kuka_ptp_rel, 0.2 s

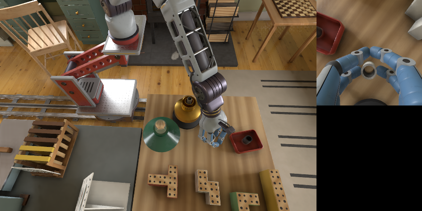R joints 52 51 84 0 21 90, 734 -594 77, 25 -32 -91, -79 -61 0, 0, tips 18 -4 146, 18 8 146, -18 19 146, -18 -21 146. Torso joints 429. Base. Camera 567 -815 702, -9 51 -86, 100 7 -6

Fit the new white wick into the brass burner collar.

PTP_REL {A1 0.00, A2 -3.61, A3 0.20, A4 -0.01, A5 3.41, A6 0.01}
